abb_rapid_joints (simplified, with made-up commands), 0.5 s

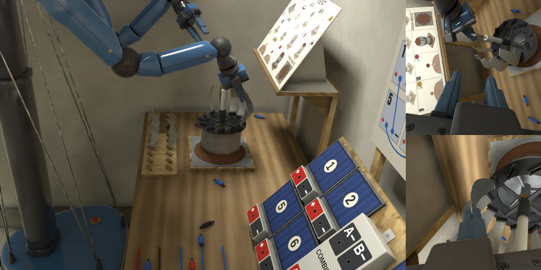R joints -14 34 68 3 -75 99, 712 -48 279, 44 16 -89, -89 -4 -45, 0. L joints 12 14 120 47 -98 -122, 567 158 449, 52 -63 -59, -48 36 -80, 38. Torso joints 804. Base. Camera 451 -1423 893, 8 87 -49, 100 -6 4
T_ROB_R: MoveAbsJ [-13.9,33.7,68.5,2.9,-74.7,99.5], v10, fine, tool0;
T_ROB_R: g_MoveTo 0.1;
T_ROB_L: MoveAbsJ [12.4,14.5,119.5,46.7,-98.1,-122.4], v10, fine, tool0;
T_ROB_L: g_MoveTo 37.6;
Set_torso [803.7];
Set_base [0.0,0.0,0.0];

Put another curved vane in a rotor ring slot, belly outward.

T_ROB_R: MoveAbsJ [-13.4,35.2,65.8,6.2,-74.0,91.7], v30, fine, tool0;
T_ROB_R: g_MoveTo 0.0;
Set_base [-0.1,0.0,0.0];
